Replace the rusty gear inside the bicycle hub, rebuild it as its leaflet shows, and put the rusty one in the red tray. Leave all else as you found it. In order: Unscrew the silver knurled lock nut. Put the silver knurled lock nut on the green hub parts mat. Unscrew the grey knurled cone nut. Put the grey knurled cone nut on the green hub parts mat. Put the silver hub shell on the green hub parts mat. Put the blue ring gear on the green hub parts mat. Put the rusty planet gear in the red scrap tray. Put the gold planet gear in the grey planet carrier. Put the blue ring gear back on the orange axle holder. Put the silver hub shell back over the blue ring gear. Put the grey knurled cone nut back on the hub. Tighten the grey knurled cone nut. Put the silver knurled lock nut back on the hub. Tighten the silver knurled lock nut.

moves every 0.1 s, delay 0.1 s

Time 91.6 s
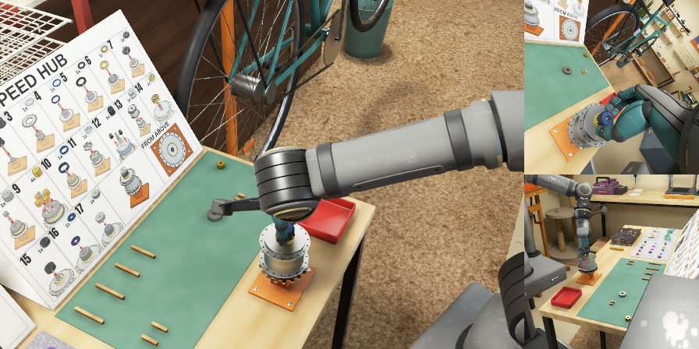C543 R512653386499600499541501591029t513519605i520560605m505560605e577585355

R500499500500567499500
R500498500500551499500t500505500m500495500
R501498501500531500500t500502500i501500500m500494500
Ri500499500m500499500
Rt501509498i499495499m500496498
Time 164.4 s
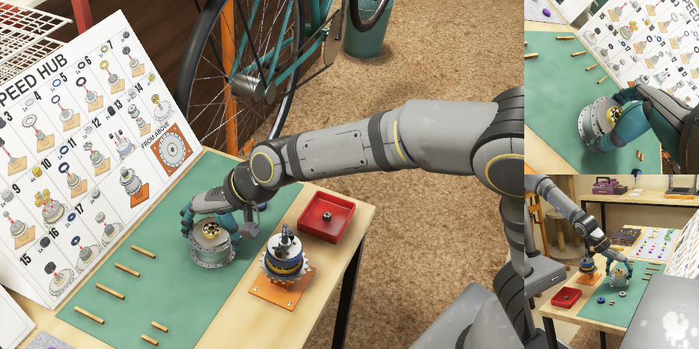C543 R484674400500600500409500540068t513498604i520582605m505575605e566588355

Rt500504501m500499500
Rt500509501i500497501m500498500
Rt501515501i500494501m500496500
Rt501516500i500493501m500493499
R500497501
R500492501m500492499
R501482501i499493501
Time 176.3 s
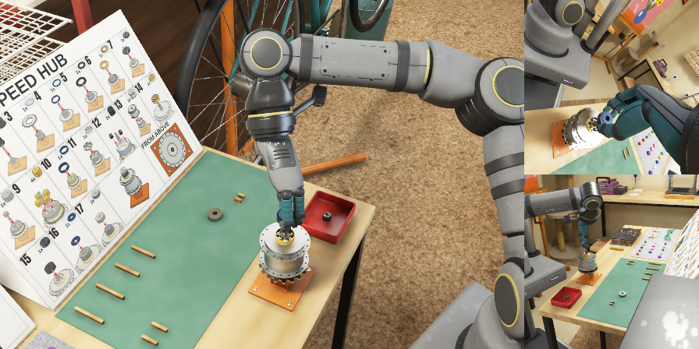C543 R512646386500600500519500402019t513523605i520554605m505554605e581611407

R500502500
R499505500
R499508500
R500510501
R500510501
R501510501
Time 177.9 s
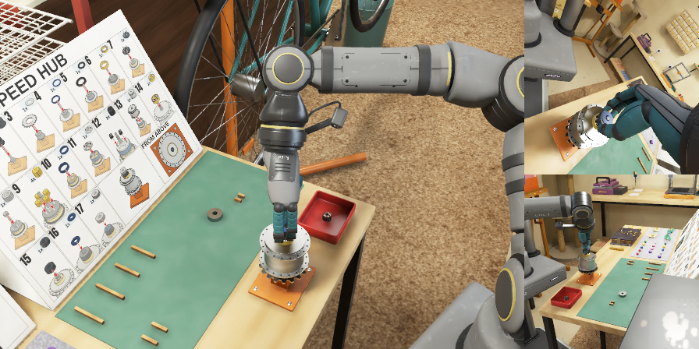C543 R512652386500600501480501402018t512523604i521554605m505554605e590610406

R500500500500577501500t503515496
R500500501500578501500
R500500501499578501500
R500500501499578501500e518466414
R500501501499577500500t503515495
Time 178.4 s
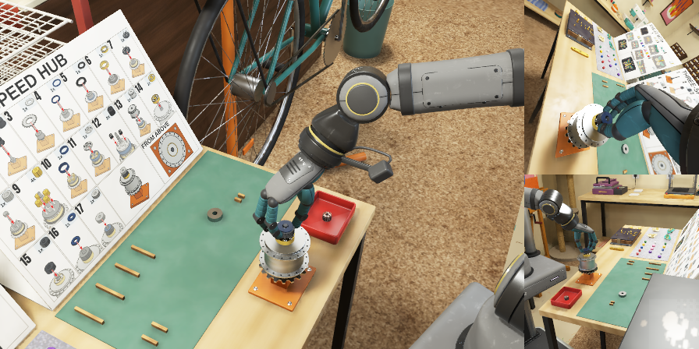C543 R512652386500600501401500483019t512523605i521554606m505554605e613591376

R500501500499576500500
R500501500499575500500i498491497
R500501500500575500500m500493497
R499501501500576500500
R499500501501578500500
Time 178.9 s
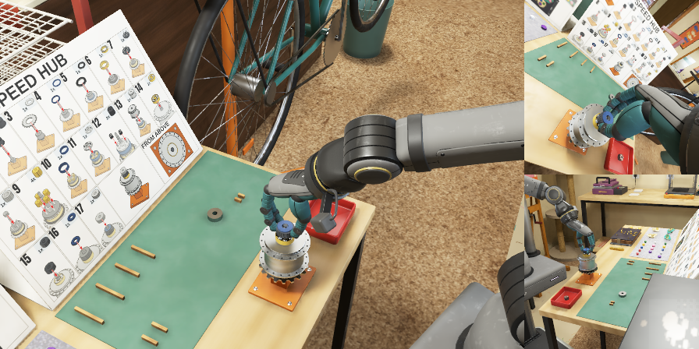C543 R512652386501600499437502578018t512524604i520554606m506555605e605584352

R499500501501579500500
R500499501502579500500
R500499501501578500500
R500499500501578500500
R500499500500577499500
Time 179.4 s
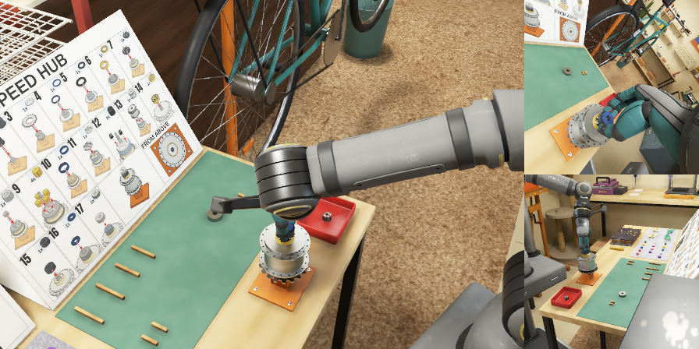C543 R512652386499600499540501591018t512523604i520554605m506555605e580584355

R500499500500568499500e448517513
R500499500500556499500t504512497i499493498m499494498
R500499500500538499500t501505499i499497499m500498499
R500499500500523499500t500499500i500501500m500501500
R499499501500509499500t499499500i500501500
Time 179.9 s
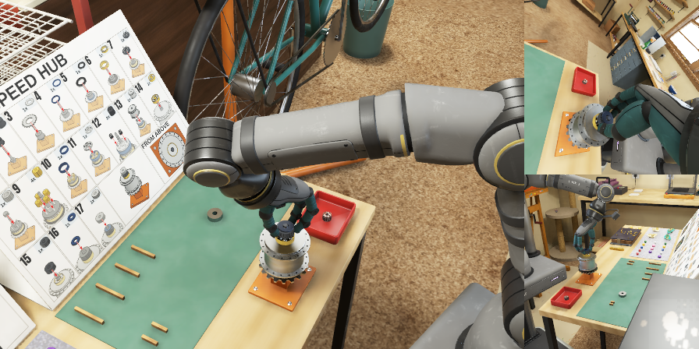C543 R512652386500600500592500540020t512523604i521555606m505555605e565590360

R500499501500499500500t500498500i500502500m500502500
R500498501500485500500t500498500i500502500m500502500
R500498500500471500500t500496500i500503500m500504500
R500499500500453500500t500497500
R500499500500438500500t500499500i500502500m500502500
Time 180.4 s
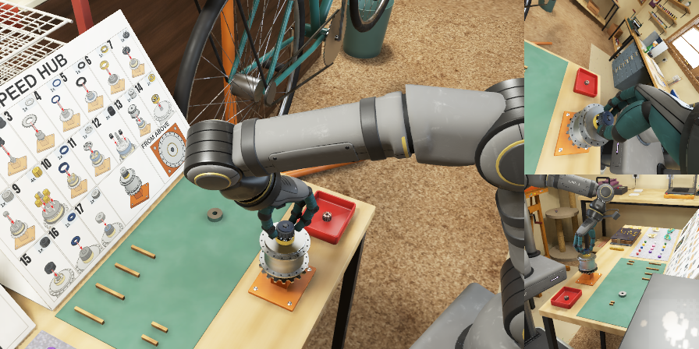C543 R512653386500600500580500560028t512519604i521558606m506560605e568588358

R501499501500428500500i499502500
R501498501500424500500
R501498501500423500500t501500500
R501499500500422500500
R501499500500422500500
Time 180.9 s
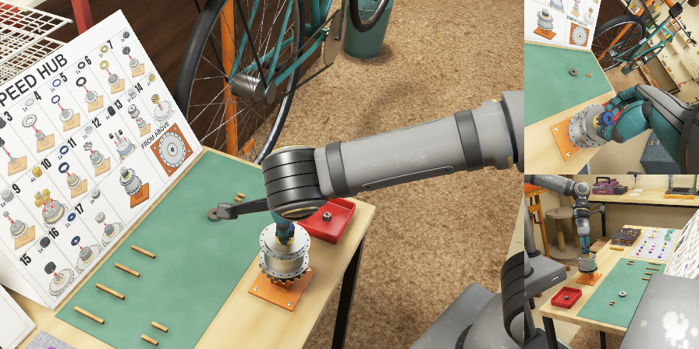C543 R512653386501600499488501599029t513519604i520560606m506560605e593583352

R501499501500422501500
R500499501500425501500
R500499502500427502500e534508533
R499499502500428502500
R499499503499428501500
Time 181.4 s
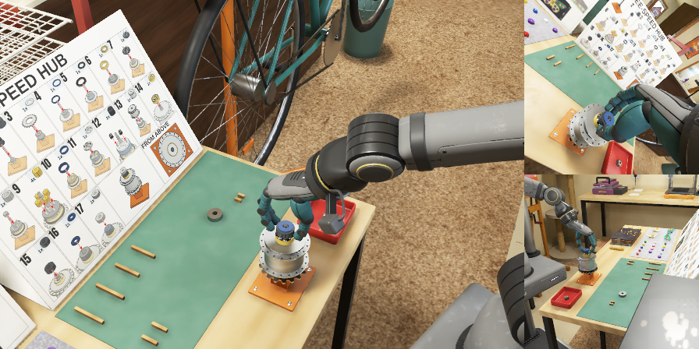C543 R512652385501600501407500537029t513519604i520560606m506560605e611586358

R499500503499426500500e501519575
R500501502499424500500
R500501501499422500500e476531581
R500502501499422500500
R499502501500422500500
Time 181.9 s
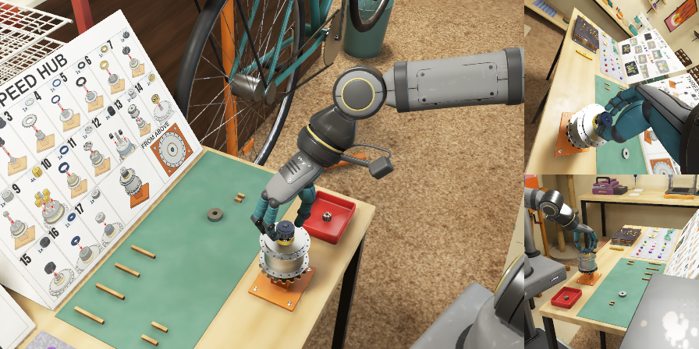C543 R512652386500600500416500446029t513519604i520560606m506560605e610593383

R499502501500422500500i500498499
R499502500500427500500t500504500i500494499m500496500
R499501500500434500500i500495500
R500500500500452500500t500504500m500495500
R500499500501472500500t500501500i500501500m500495500
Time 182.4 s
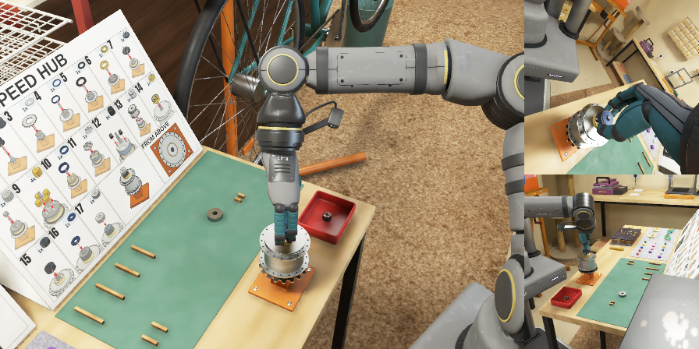C543 R512653386500600499509499400022t513521604i520556606m506556605e584609406

Rt499499500m500495500
R500499500501497500500t499503499i500497499m500499499
Rt500509498i500494499m500498498
hold
R501499501500504500500t501509498m500497499
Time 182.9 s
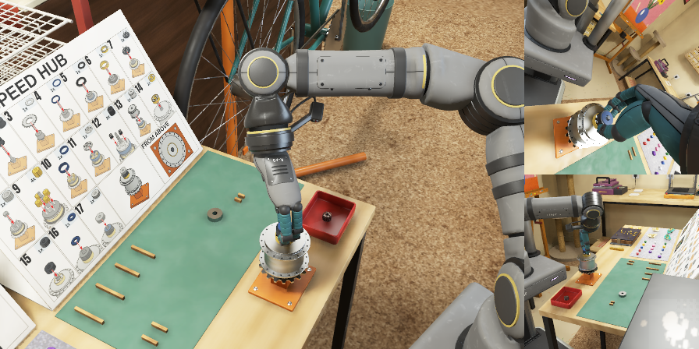C543 R512653386500600500519500402021t513522604i520555605m506555605e582610406

R501499500500519500500t501513497i499493499m500495499
R501499500500537500500t501514496i498492498m499494498
R501499500500556500500t502515496m499493498
R500499500500568500500t503517495i498491497m499493497
R500499500500574500500t504519494i499490497m500492497
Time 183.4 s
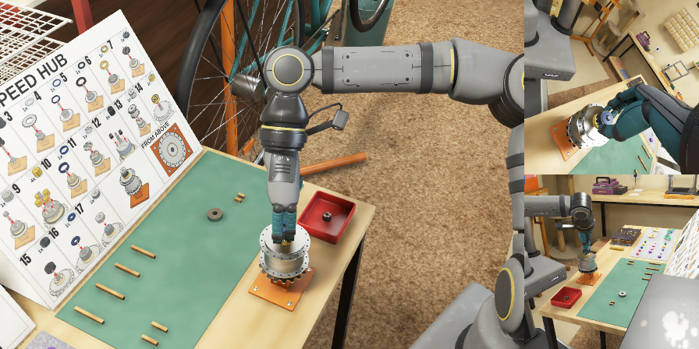C543 R512653386500600501468501405019t512523604i520554605m505554605e595604401

R500499500499577500500t504521493i499489497m500491497
R500499500499578501500m500492497
R500500500500578501500t504522493m500491497e531467421
R500500500500576500500i498489496m500491496
R500500500500574500500
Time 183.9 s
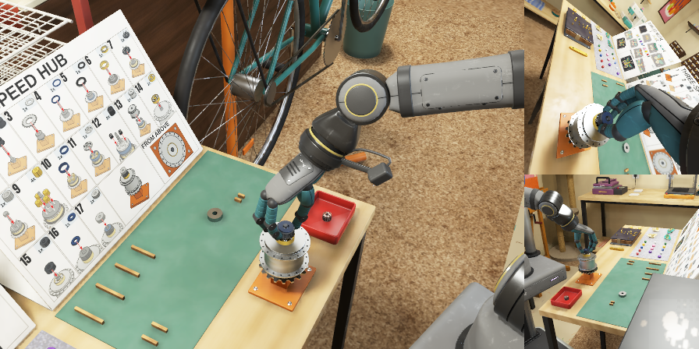C543 R512653386500600501403500474018t512523604i521554605m505554605e610592380

R500500500499573500500
R500500500500572500500
R499501500500573500500
R499500500501574500500
R499500500501576500500t506521493i497488496
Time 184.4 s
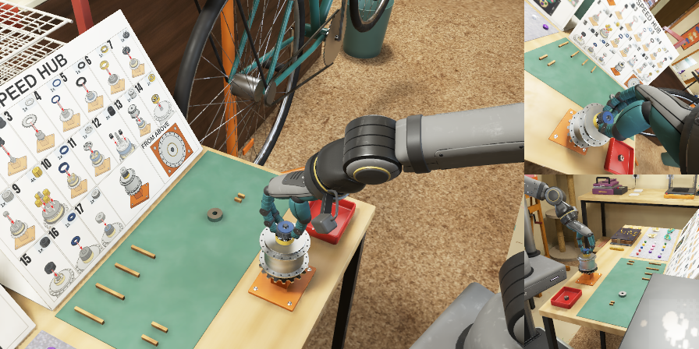C543 R512653386501600499428502569018t511524604i521554605m505554605e607585352

R499499501502578500500
R499499501502578500500
R499499500502578500500
R499499500501578500500
R499499501501578499500
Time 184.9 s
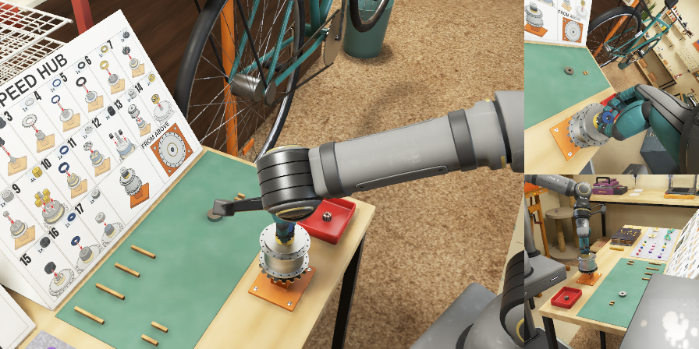C543 R512653386499600499538501592018t512524604i520554605m505554605e580584356

R499499500500569499500e447517517
R499499501500558498500t505518494i498490497m500492497
R500499500501540499500t502508498i499496499m500496499
R500499501501524499500t500499500i500501500m500501500
Rt500499500
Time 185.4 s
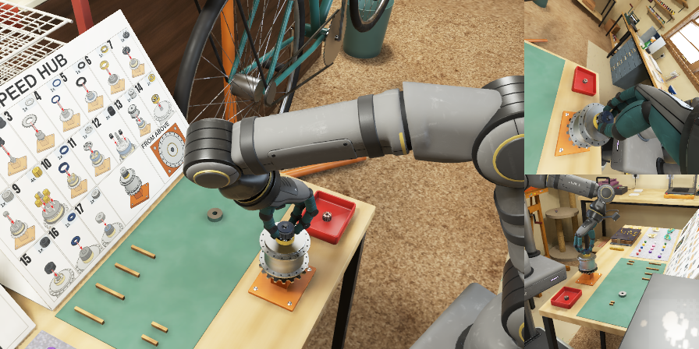C543 R512653386500600500591500542019t513523604i520554605m505555605e566589361

R499499501500500500500t500498500i500502500m500502500
R500498500500486500500t500498500i500502500m500502500
R500498500500472500500t500496500i500504500m500504500
R500498501500454500500m500504500
R500499501500439500500
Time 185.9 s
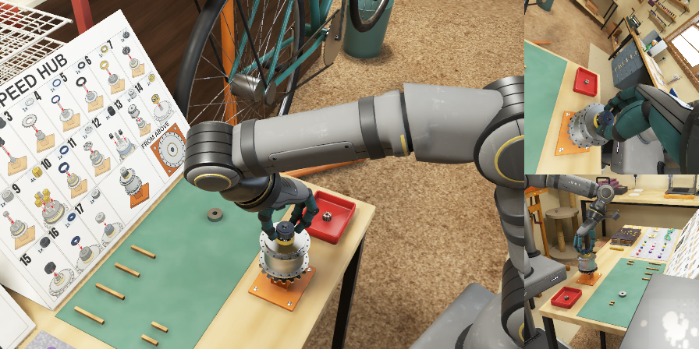C543 R512653386500600500581500559028t512519604i521559605m505559605e568588360

R500499501500428500500t501499500m500501500
R501499500500424500500
R501499500500423500500t501501500
R501499501500423500500
R501499501500422500500
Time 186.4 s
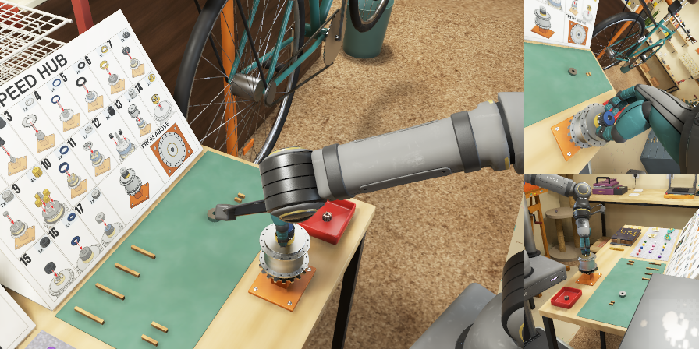C543 R512653386501600499490501600029t513518604i521560605m505560605e592583352

R501499501500422501500
R500498501500425501500
R500498502500428502500e534507528
R499497502500431502500
R500499502499431501500
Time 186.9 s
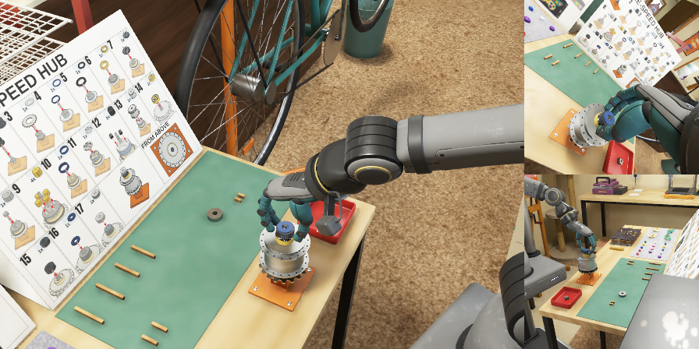C543 R512653386501600500413501549029t513519604i521560605m505560605e608585352

R499499502499430501500e502512565
R499500502499426500500
R499500501500424501500e478521573
R500501501500422500500
R500501501500422500500i499500500
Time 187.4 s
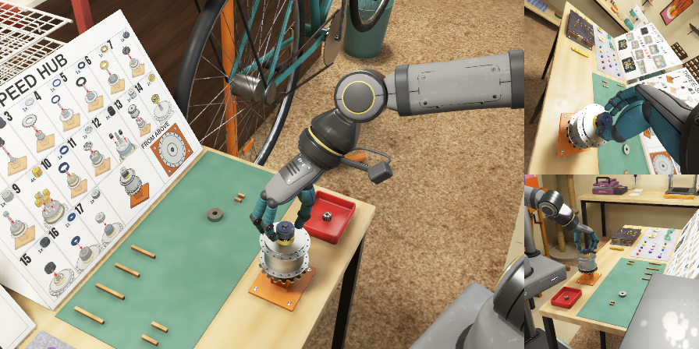C543 R512652386500600500412500452029t513519604i521560605m505560605e609590377

R500502501500422500500
R499502501500425500500t500504500i500495500m500496500
R499502501500432499500t500505500i500495500
R499501501500445499500i500495500m500496500
R500500500500466499500t499500500i500494500m500495500
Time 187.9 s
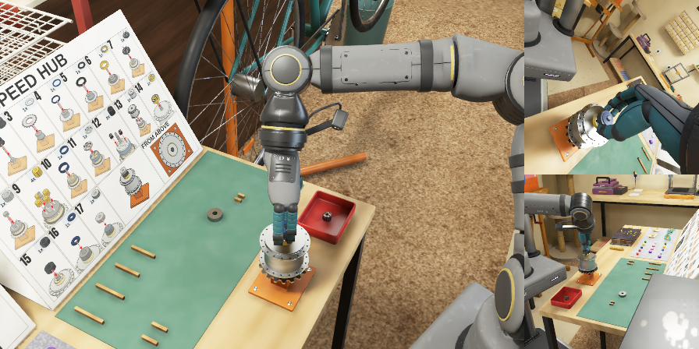C543 R512653386500600500498500400023t513522605i520556606m505557605e589603401

R500500500501484500500t499499500i500499500
R501500500501495500500m500495500
Rt500507498i499495498m500499499
Rt501515496i499491497m500495497
R500499501500501500500t502519495i498489497m500493497
R500499501500514500500t501515496i499491498m500494498
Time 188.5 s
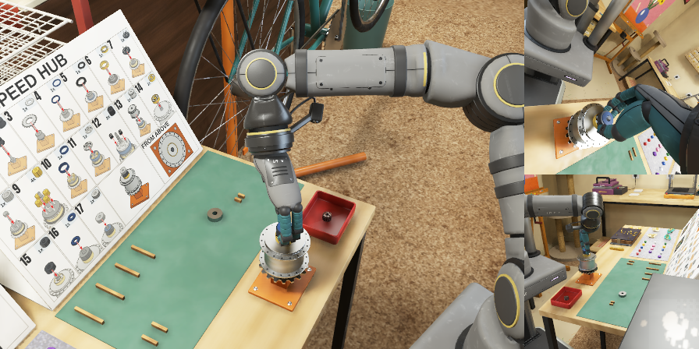C543 R512653386500600500520500402019t513522604i521554605m505554605e582607403

R500499501500531500500
R500499501500551500500i498490497
R501499500500565501500t502515496m500493497
R500499500500574501500t503517495i498489497m499492497
R500499500500578501500t503520493i498488496m499491496
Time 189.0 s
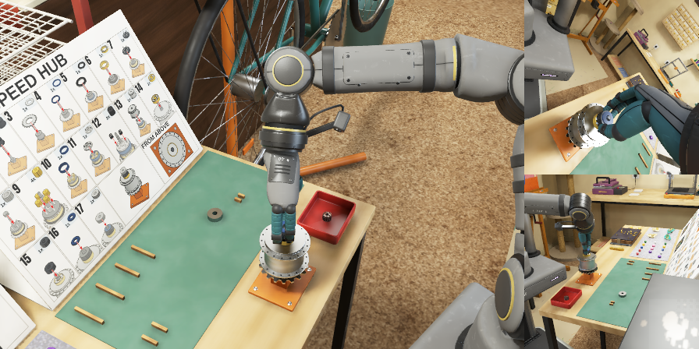C543 R512653386500600500475500403019t512523604i521554606m505554605e593602399

R500499501499578500500t504521493
R500500501499578500500
R500500501499576500500
R500500500500574500500
R500500500500571500500
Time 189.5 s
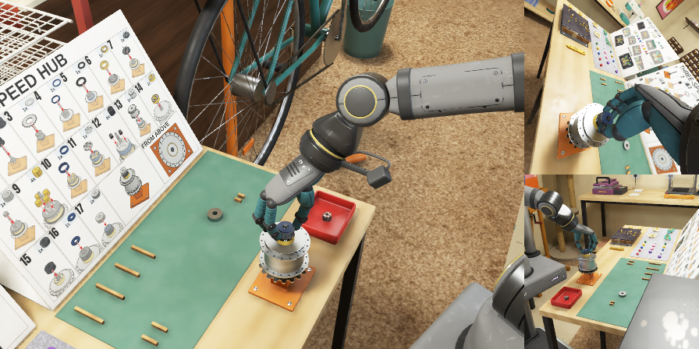C543 R512653386500600500401500488018t512523604i521553606m505553605e610587366

R500500500500569501500
R500500500500569501500e482494456
R500500500500572500500
R500499500500575500500
R499499501501578500500
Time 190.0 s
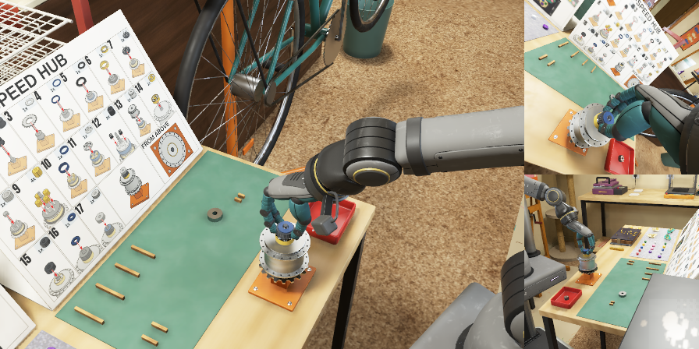C543 R512653386501600499435501576018t511524604i521554606m504554605e602584349

R499499501502578500500
R499499500502578500500
R499499500501578500500
R500499500501579499500
R500499500500574499500
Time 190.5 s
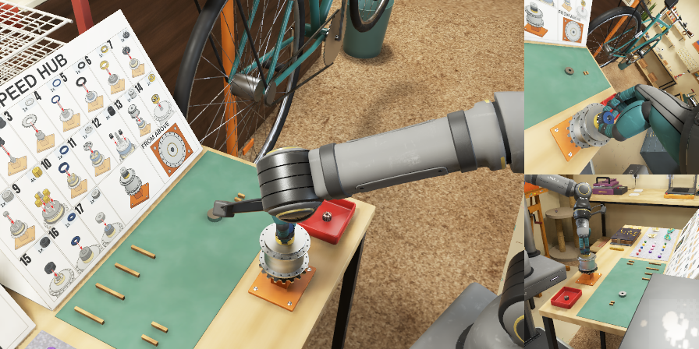C543 R512653386499600499538501592018t511524604i521554605m504554605e578585357

R500499500500564498500
R500499501500549499500t503512497i498492498m500494498
R500499501500532499500t500502500i500498500m500499500
R500499501500517499500t499499500i500501500m500501500
R500499500500505499500t500499500i500501500m500502500
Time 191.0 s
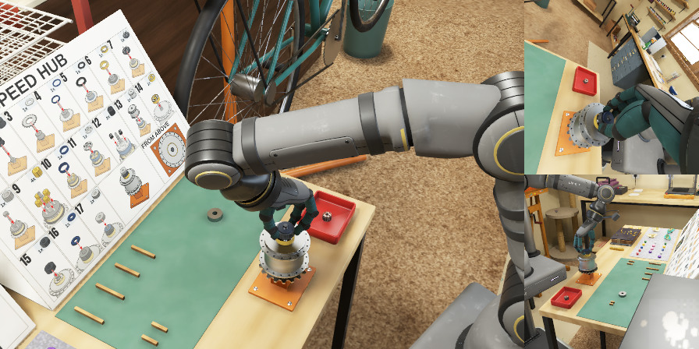C543 R512653386500600500591500540020t512522604i521555606m504555605e565590364

R500499500500494500500t500498500i500502500m500502500
R500499500500480500500t501498500i500502500m500502500
R500499501500464500500t500496500i500504500m500504500
R500498501500446500500t500497500m500502500
R500498501500433500500t500498500
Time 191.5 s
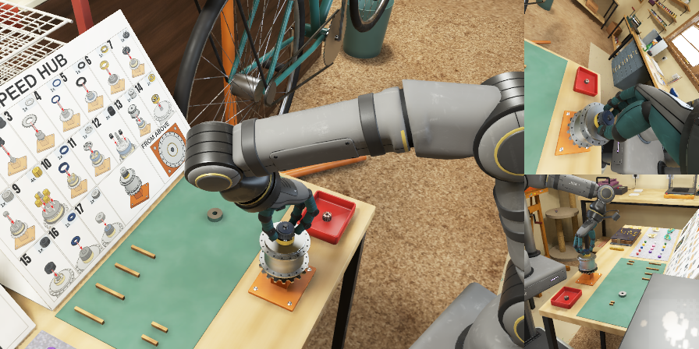C543 R512653386500600500581500559027t511519604i521559606m504559605e570588361

R501498501500425500500t501500500i499501499
R501499500500423500500t501500500m501501500
R501499501501423500500
R501499501501423501500
R501499501500422501500e559505488
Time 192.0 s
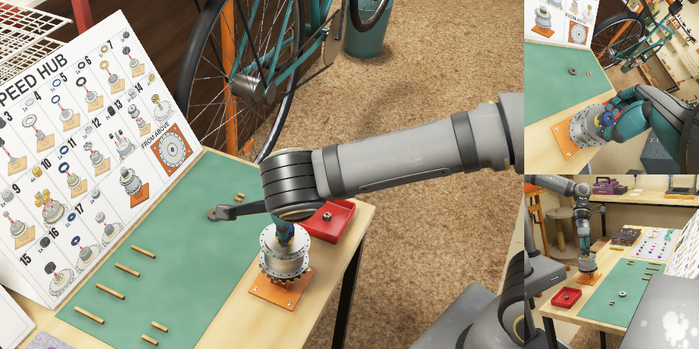C543 R512653386501600499501501600029t512519604i520560605m505560605e589583352

R501499501500423501500
R500498501500426501500
R500498502500430501500
R499498502499431501500
R499499502499431501500e506507558
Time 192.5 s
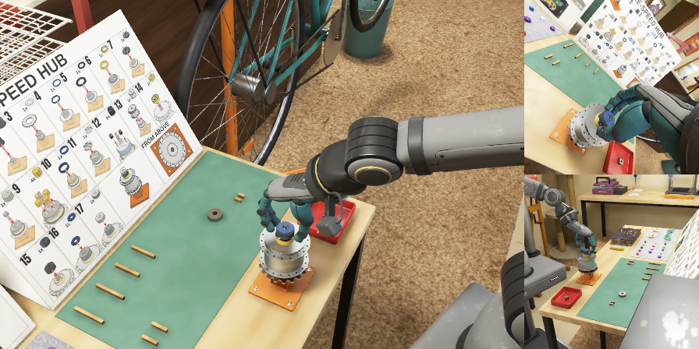C543 R513653386501600501409501541029t512518604i520560605m505560605e610586356

R499500502499428501500
R499501502499425501500e480510562
R499500502500423501500e467514561
R499500501500422501500
R500500501500422500500
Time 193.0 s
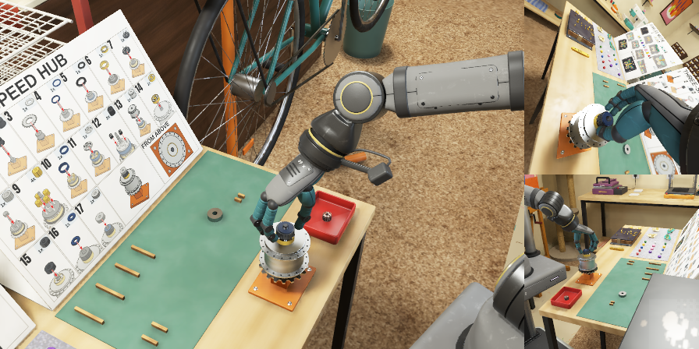C543 R512653386500600500418500443029t512518604i520560605m505560605e603590381

R500502501500422499500t501502500m500499500
R500502501500428499500t501505500i500496500m500495500
R500502501500437499500
R500501500500456500500t500504500m500495500
R500501500501475500500t500499500i500496500m500495500
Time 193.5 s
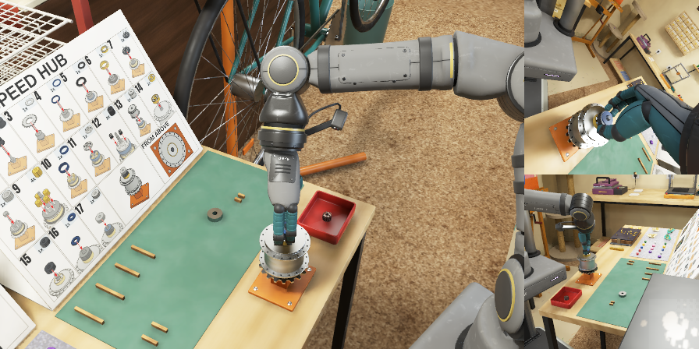C543 R512653386500600499506499400022t513522604i520557605m505556605e583603400

R500500500i500496500m500501500
Ri500496500m500501500
Rt500508499i499499500m500497499
Rt501515496i499495498m500493497
R500500501500507500500t500511497i499497498m500494498
R500500500500522500500t500511497i499495498m500494498
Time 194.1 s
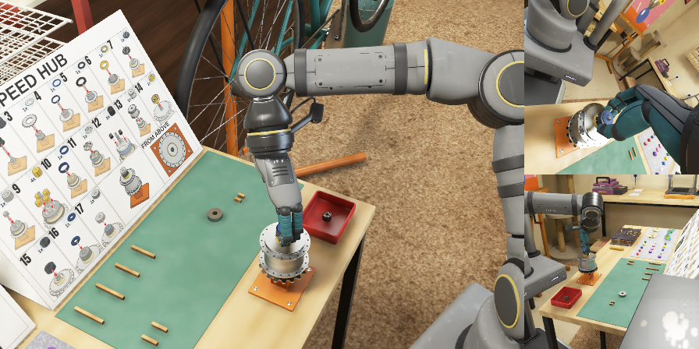C543 R512653386500600500520500402020t513523604i520555605m505555605e582604400

R500499500500541500500t500513497i499494499m500493498
R500499500500559500500t501514496i499493498e546470470
R500499500500570500500
R500499500499574500500t502516495i499493498m499492497
R500499501499575500500t502519494i499492498m499491496
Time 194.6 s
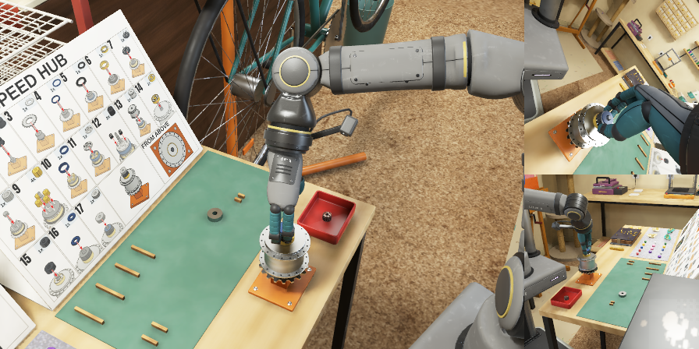C543 R512653386500600501454501411019t512523604i520554605m506554605e598593388

R500500501499574500500t503521493m499490496
R500500501500574500500t503522493
R500500501500573500500
R500500501500571501500
R500500500500569501500
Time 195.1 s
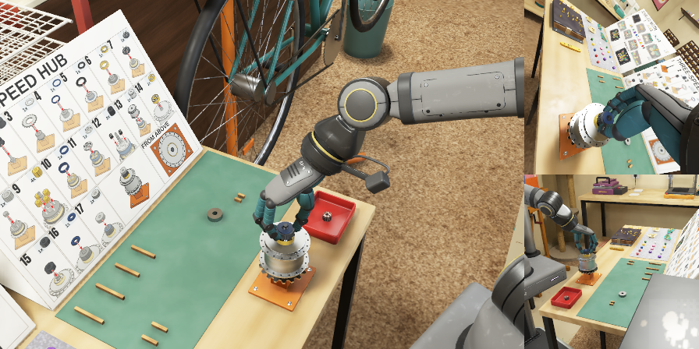C543 R512653386501600500400501495018t512523604i520554605m505554605e609586362

R500500500501568501500
R500500500501570500500e480496461
R499500501501573500500t505520493i498491497m500488495
R499499501501576500500
R499499501501578500500
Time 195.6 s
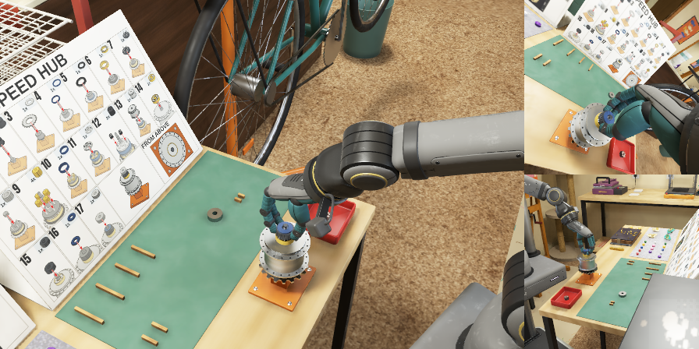C543 R512654386501600498441502581018t511524604i520554605m505555605e601584347

R499499501502578500500
R499499501502578500500
R499499501501578499500
R499499501501578499500
R499499501501571499500
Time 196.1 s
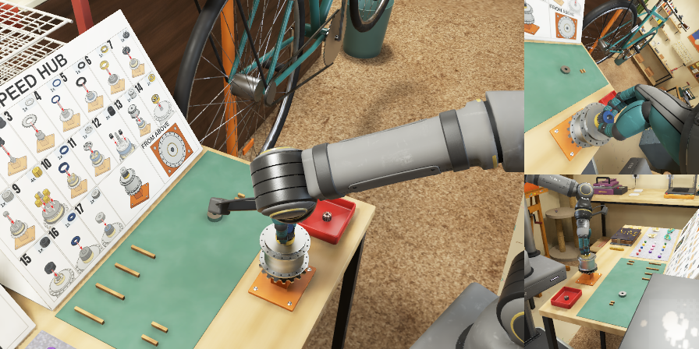C543 R512654386499600499544501590018t512524604i520555605m506555605e576585359

R500499501501561499500t504519493m499489495
R500499501501544499500t502509498i499495499m499494498
R500499501500528499500t499500500i500499500m500500501
Rt499499500i500501500m500501500
R500499501500502500500t499499500i500502500m501502500
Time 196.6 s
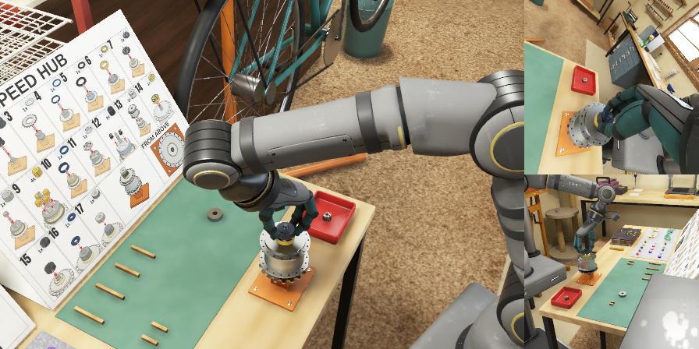C543 R512654386500600500592500539020t513523605i520555605m505555605e565590365

R500499501500488500500t500498500i500502500m500503500
R500498501500475500500t500497500i500503500m500504500
R500498501500458500500t500497500i500503500m500504500
R500498501500442501500t500497500i500502500m500502500
R501498501501430501500
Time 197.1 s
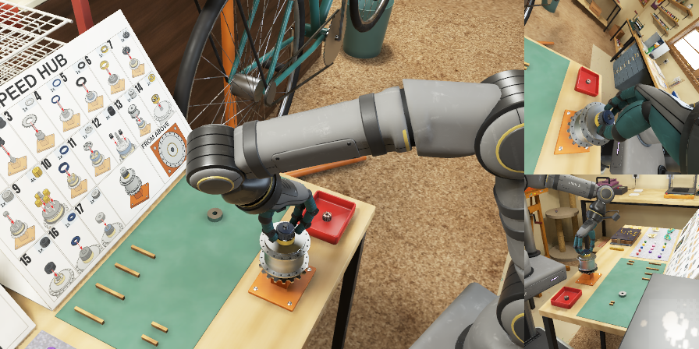C543 R512654386500600499578500563028t512520604i520559605m506560605e571587361

R501498501501424501500
R501498501501423500500
R501499501501422500500
R501499501500423500500
R501499501500424501500
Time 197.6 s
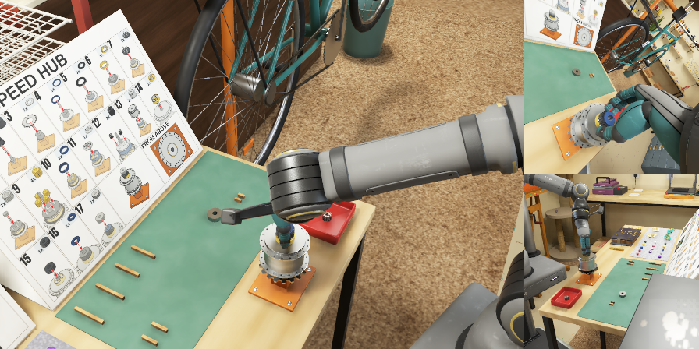C543 R512654386501600499483501599029t512518604i520560605m506560605e596584348

R500498501500426501500
R499497502500429502500
R499497502500431502500e524504539
R499498503500433501500
R499500502499432501500
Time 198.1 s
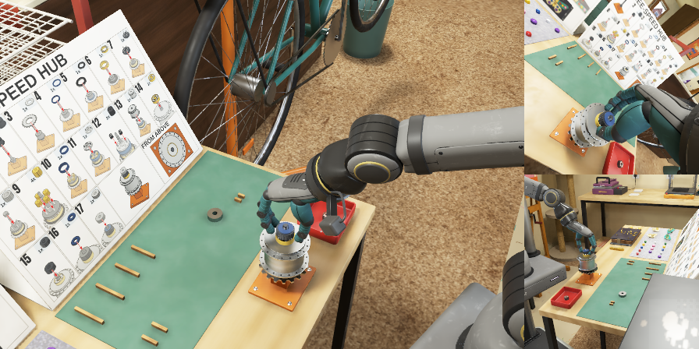C543 R512653385501600500411501546029t512518605i520560605m506560605e608585351

R499500502499430500500e487504553
R499501501499427501500
R499500502500431501500e458500530
R500499502500438501500
R500497501500445501500e466509534
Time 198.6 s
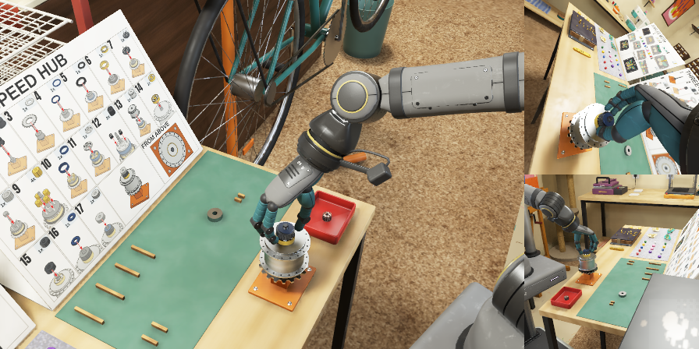C543 R512654386501600500417500444029t512518605i520560605m506560605e598586372

R500498501500442501500
R500501501500435500500t501503500i500498500m500498500
R500503502500433499500t501506500i500495500m500495500
R499503501500438499500e457532541
R500502501500456499500t500505500i500495500m500495500
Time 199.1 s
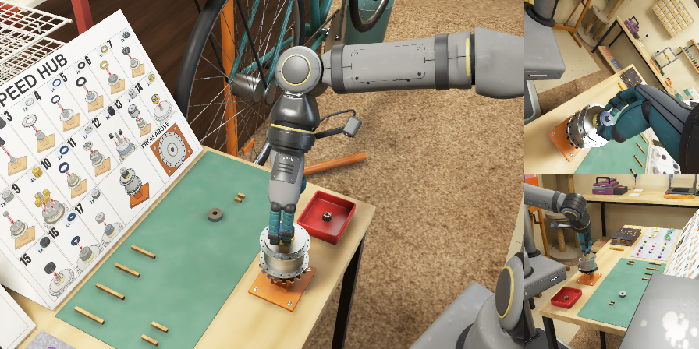C543 R512653386499600500490500401023t513521605i520557605m506557605e585598394

Rt500499500m500499500
R500500500501491500500t499507498i499496499m500497499
R500500500t500515495i498493497m499494497
Rt501523492i498490496m499490496
Rt501521493
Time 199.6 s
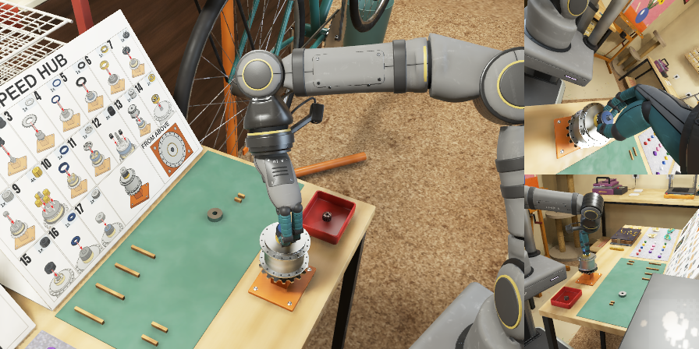C543 R512653386500600500519500402020t514523604i520555605m506555605e580600396

R500499500500506500500i499489497
R500499500500522500500
R500499500500541500500
R500499500500559500500e540469461
R500498500500568501500
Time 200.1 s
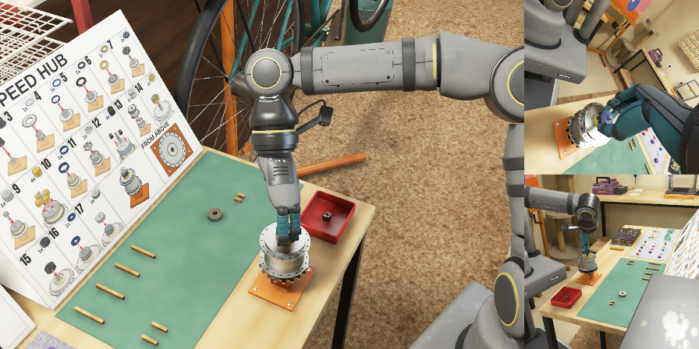C543 R512653386500600500501500400018t513524604i521554605m505554605e584598394

R500500500499568500500e537468438
R500501500499565500500e540482455
R499501501499565499500e544494469
R500500501500569500500
R500499501501572500500t504521492i498491497
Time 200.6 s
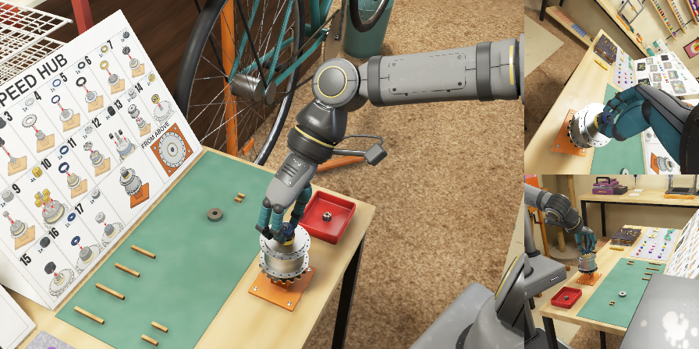C543 R512654386501600500415501447018t511523604i521553605m505554605e604587372

R500499501501571501500
R499499501500569501500
R499500500500568501500
R499500500500568501500
R499500500500570500500
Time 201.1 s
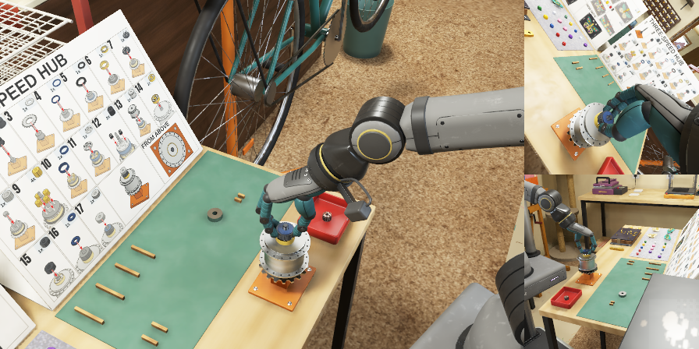C543 R512654386501600500409501542018t512524604i521554605m505555605e607585351

R499500501500572500500
R499500501501575500500
R499499501501577500500
R499499501501578500500t505520493m500490496
R500499501501579500500
